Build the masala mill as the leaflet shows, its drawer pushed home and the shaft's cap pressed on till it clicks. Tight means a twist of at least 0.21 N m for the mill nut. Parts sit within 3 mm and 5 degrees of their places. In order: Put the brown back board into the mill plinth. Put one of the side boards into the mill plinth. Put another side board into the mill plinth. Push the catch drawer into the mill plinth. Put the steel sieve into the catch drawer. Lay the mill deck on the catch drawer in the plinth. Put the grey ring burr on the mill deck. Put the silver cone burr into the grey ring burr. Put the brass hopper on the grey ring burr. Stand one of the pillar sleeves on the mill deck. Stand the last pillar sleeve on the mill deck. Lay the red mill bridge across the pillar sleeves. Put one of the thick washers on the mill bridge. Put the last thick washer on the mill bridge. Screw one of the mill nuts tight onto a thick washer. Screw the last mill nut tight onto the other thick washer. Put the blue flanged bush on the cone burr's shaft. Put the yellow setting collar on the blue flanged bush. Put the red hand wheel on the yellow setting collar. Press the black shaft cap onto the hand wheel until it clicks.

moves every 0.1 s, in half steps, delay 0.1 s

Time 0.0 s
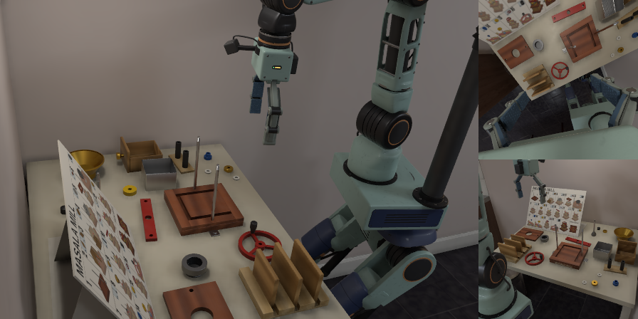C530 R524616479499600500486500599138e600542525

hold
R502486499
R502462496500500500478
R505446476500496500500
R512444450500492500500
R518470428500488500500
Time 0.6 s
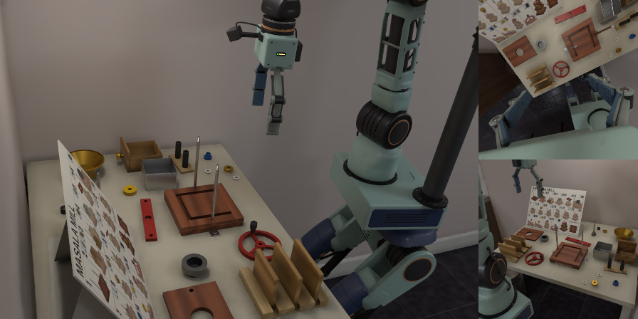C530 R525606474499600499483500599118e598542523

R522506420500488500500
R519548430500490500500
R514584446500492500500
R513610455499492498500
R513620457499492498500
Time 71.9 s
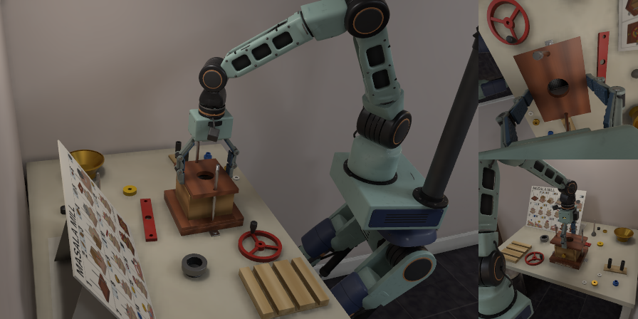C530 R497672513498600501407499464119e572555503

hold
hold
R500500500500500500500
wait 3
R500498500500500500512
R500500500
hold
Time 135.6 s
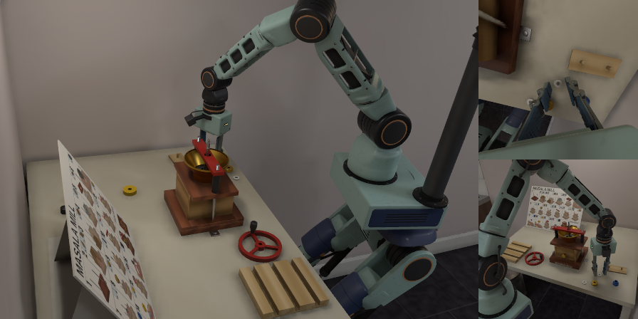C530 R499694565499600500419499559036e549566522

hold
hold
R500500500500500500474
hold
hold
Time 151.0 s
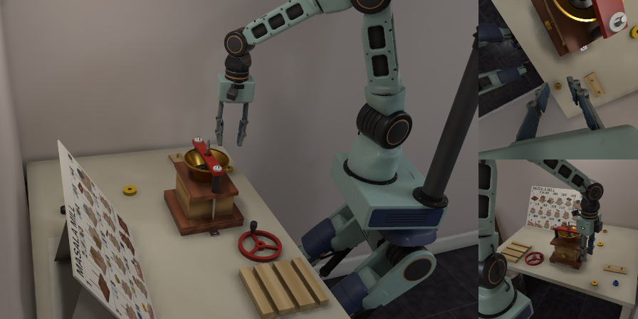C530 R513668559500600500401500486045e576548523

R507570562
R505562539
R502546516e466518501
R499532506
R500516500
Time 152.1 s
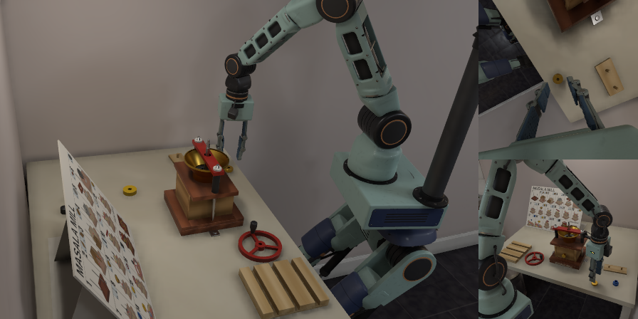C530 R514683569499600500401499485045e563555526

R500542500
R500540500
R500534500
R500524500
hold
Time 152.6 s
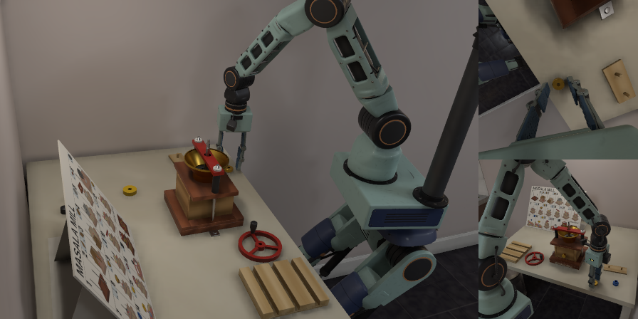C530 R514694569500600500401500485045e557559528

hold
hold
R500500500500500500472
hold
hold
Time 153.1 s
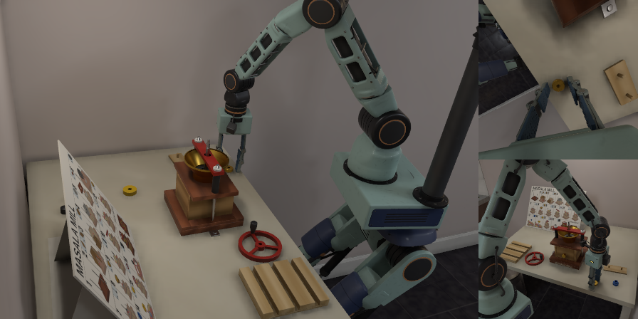C530 R515694569499600500401499485037e557559528

hold
hold
hold
hold
hold
R499476498
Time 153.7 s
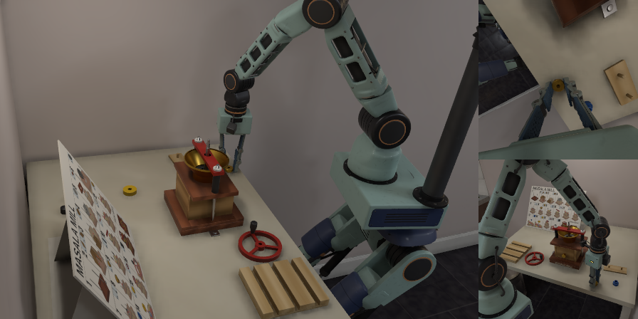C530 R515694569499600500401499485028e557559528

R496450495500498500500
R487422480500488500500e549470478
R478404464500478500500e559468475
R471390452502474499500
R470388447502472499500
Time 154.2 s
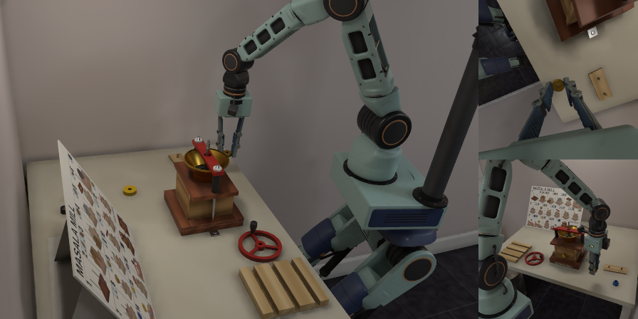C530 R511676564499600501403499474028e567552525

R467386447499472498500
R467386447499470498500
R467386447499470498500
R469390446499472498500
R468406444499470498500
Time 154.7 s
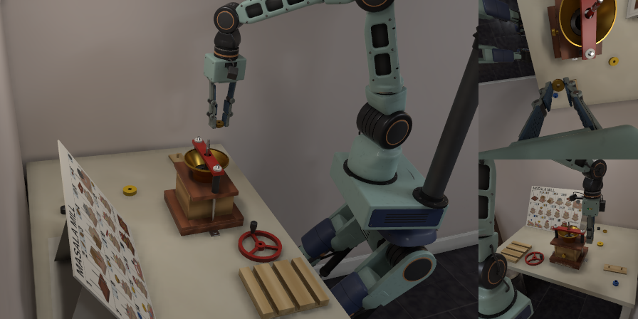C530 R501642548499600501415499447028e583546524

R465430441499468498500e492504483
R459470433500464500500
R458508429500462500500
R469538446500470500500
R480552467498482501500
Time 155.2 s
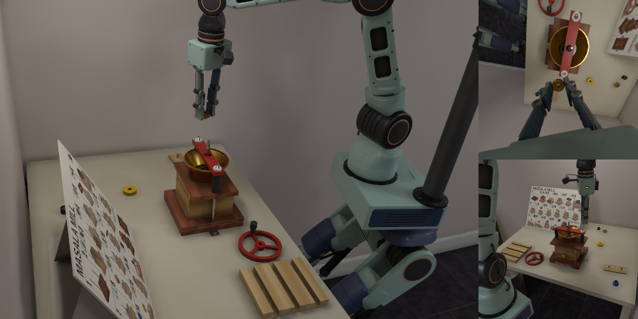C530 R491636532500600501435501424028e577548519

R492548486498492501500
R498532497
R502516499
hold
hold
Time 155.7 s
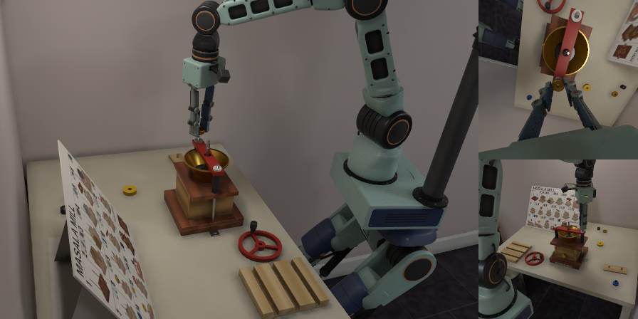C530 R490644530499600500438500422028e575550518

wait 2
R500502500
R500508500
R500512500
R500510500
R500510500
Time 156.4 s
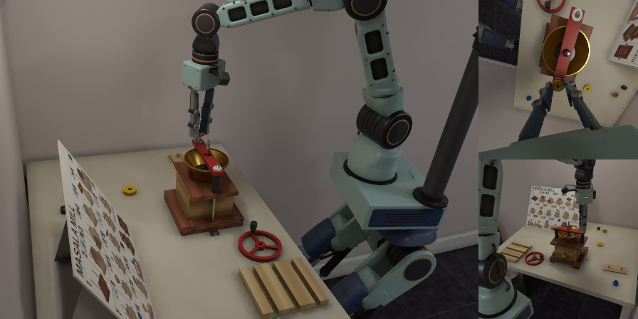C530 R490646530499600501438500422028e574550518

R500510500
R500508500
R500500500
hold
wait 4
R500500500500508500500
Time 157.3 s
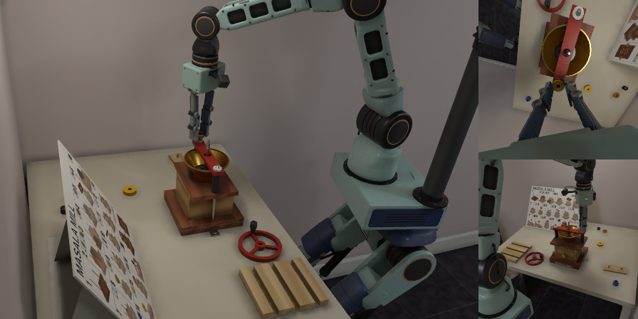C530 R490647530499600500438500422028e574550518

R500500500500548500500
R500502500500592500500
R500502500500614500500
R500502500500616500500e498508474
R500502500500618500500
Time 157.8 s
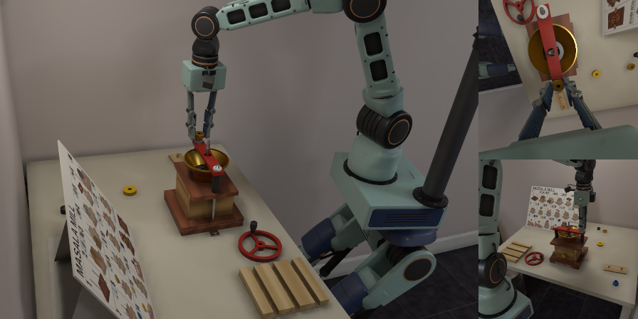C530 R490647530499600500402499479028e573551514

R500502500500616500500
R501502502498614501500e498508471
R501502502500616500500
R501502502500616500500
R501502502500618500500e495514464
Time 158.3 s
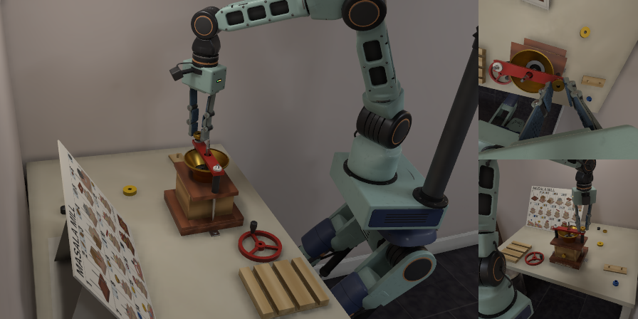C530 R490647530499600500436499577028e573553506

R501502502500616500500
R501502502500616497500
R503502500500616497500e488524458
R503502500500618500500
R503502500500616500500e490530454
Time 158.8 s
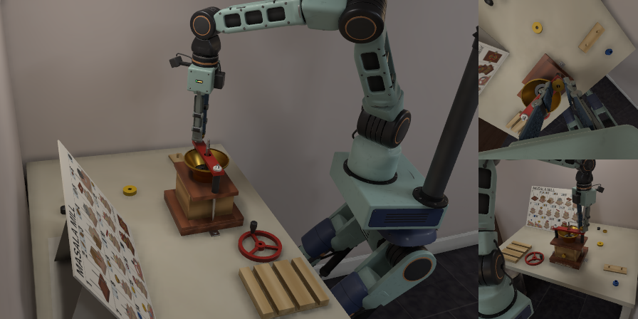C530 R490647530499600500540500592028e570559496

R503502500499616498500
R503502500499618498500
R502502499500616500500e484540457
R502502499502616499500
R502500499502618499500
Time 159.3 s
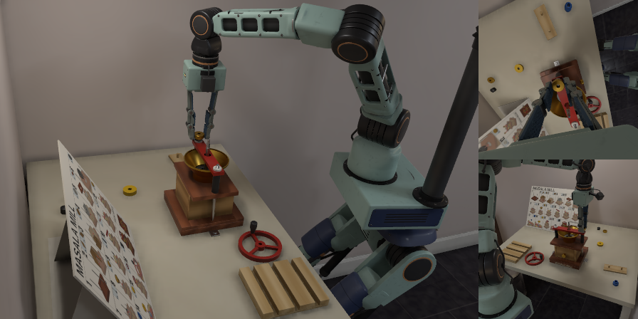C530 R490647530498600500600501507028e566569485

R502500499500618500500e481544462
R502500499500616500500
R500500497499618498500
R500500497499616498500e479546473
R500500497500616500500
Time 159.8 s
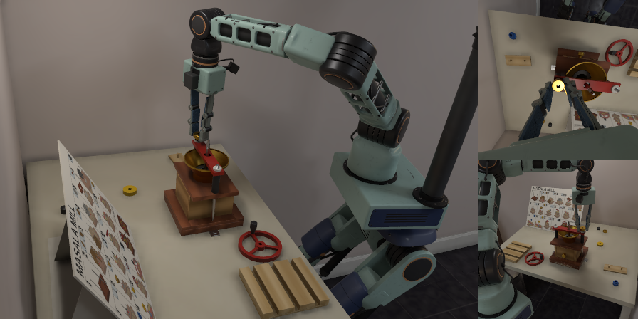C530 R490647530499600500551501414028e561580476

R500502497500616500500
R500502497500618500500e481544485
R500502497499600498510
R500500497499516498500
R500500497500430500500e510478507
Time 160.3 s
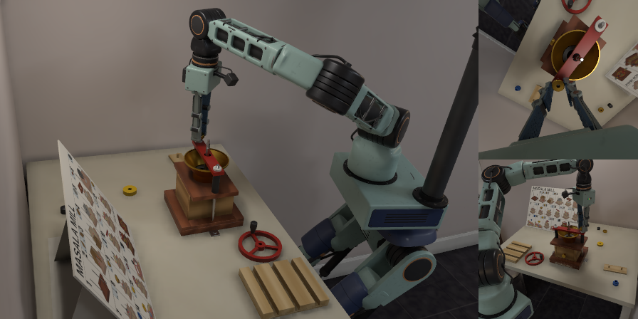C530 R490647530499600500459500409031e558588473

R501500502501390502500
R501500502500380500500e518458517
R501498502500380500500
R500500500500382500500
R500500500500382500500e518460527
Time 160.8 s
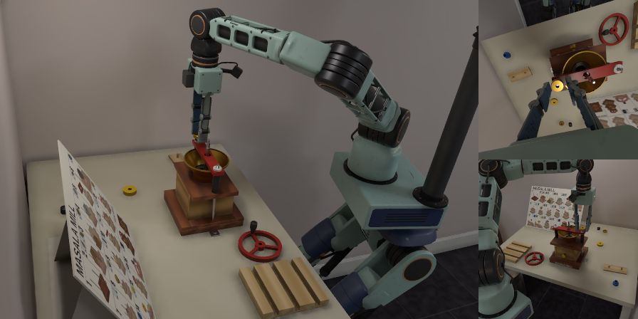C530 R491647530499600500558501418038e563576478

R501498502501382502500
R501500502501382502500
R501500502500382500500e517460535
R498500501500382500500
R498498501500382500500
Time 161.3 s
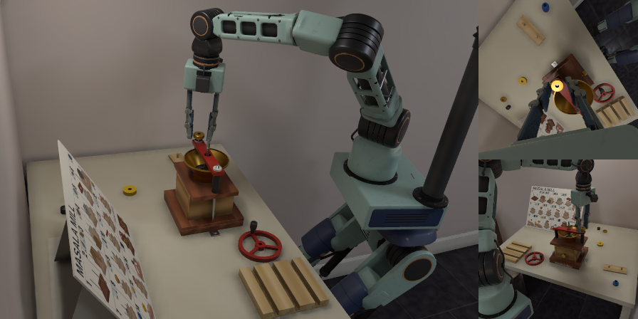C530 R491647530499600500599501516038e567566487

R500498500500382500500e513466540
R498500501500382500500
R500500500500380500500
R498498501501382502500e512474539
R500500500501382502500
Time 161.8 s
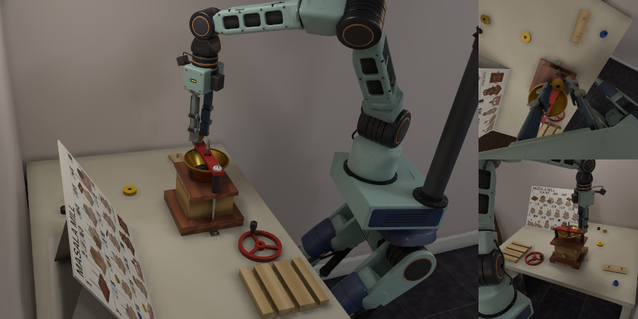C530 R491647530499600500529500596038e571557499

R499502498500382500500
R498500501500382500500e504484535
R500498500500384500500
R500500497500380500500
R500500500500380500500e505490529
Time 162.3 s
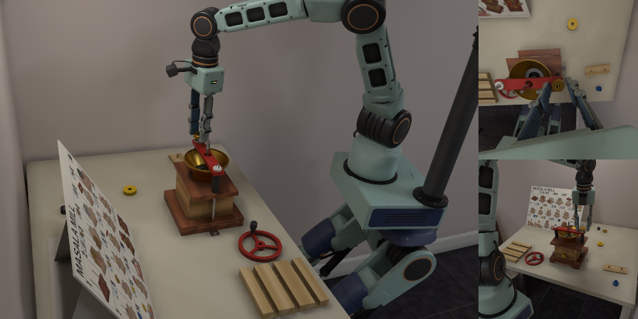C530 R490647530499600500427499568038e573552509

R500500500500382500500
R499500498500382500500
R500498500501384502500
R500500500501382502500e505494519
R502500499500380500500
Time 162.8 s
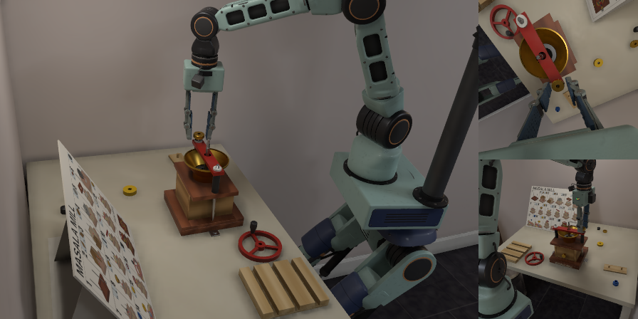C530 R490647530499600500407499464038e574550516

R502500499500388500500
R501498502500432500500
R500500500500476500500
hold
hold
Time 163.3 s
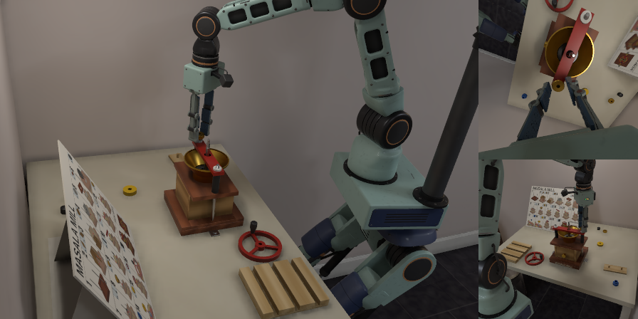C530 R490647530499600500447500415038e574550519

R501500502500550500479
R500500500500600500500e499504478
R500502500500618500500
R500500500500618500500
R500500500500620500500e497508472
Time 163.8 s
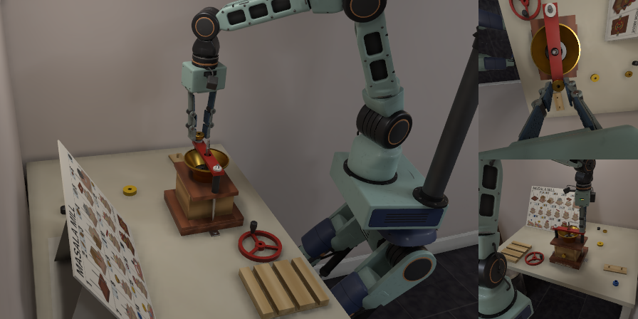C530 R490647530499600500405499469028e573551515

R500500500500618500500
R500500500500616500500
R500500500500618500500e494512469
R501500502500620500500
R501500502500618500500e495514464
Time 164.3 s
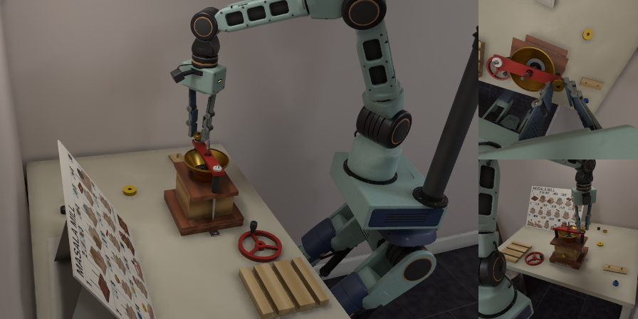C530 R490647530499600500431499572028e572553506

R501500502500618500500
R501500502500618500500
R503500500500620500500e491524459
R503500500500618500500
R503500500500618500500e489530456
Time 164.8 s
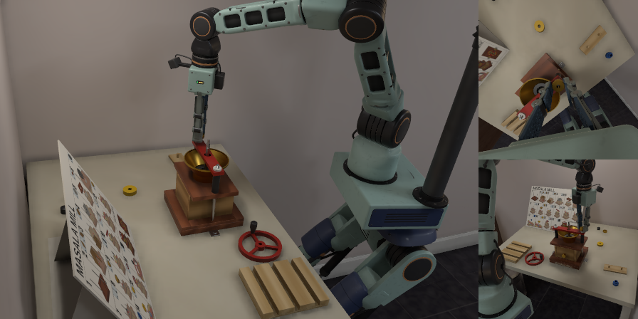C530 R490648530499600500534500594028e570559496

R503500500500618500500
R503500500500620500500
R503500500500618500500e484536457
R502500499500618500500
R503500498500620500500e482542461
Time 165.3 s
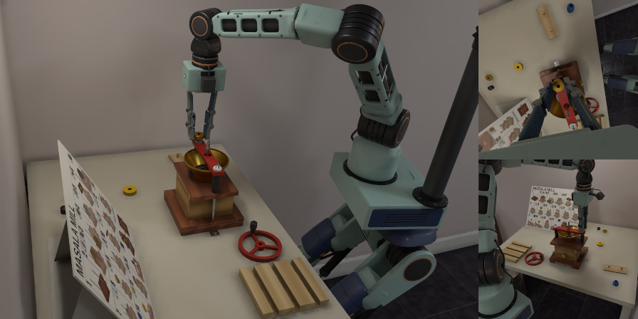C530 R490648530499600501599501511028e566568485

R503500498500618500500
R503500498500620500500e482546466
R502500499500620500500
R500500497500618500500e481546472
R500500497500618500500
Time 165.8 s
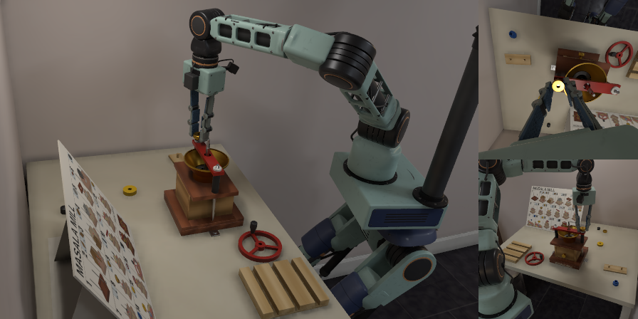C530 R491648530499600500553501415028e561580476

R500500497500620500500e481546479
R500500497500620500500
R500500497500602500510
R500500497500520500500e495508496
R502500499500430500500
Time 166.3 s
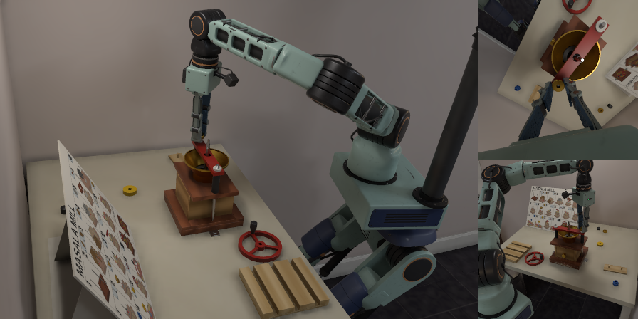C530 R491648530499600500459500409033e558588472

R501500502500388500500e515462516
R501500502500382500500
R498500501500382500500
R500498500500380500500e518458524
R501498502500380500500
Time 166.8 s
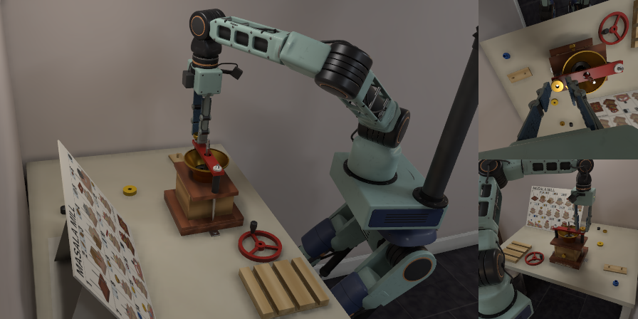C530 R491648530499600500557500418038e562577478

R501500502501380502500
R500500503501382502500e519458531
R500500500500382500500
R500500500500382500500e515464536
R500498503500382500500
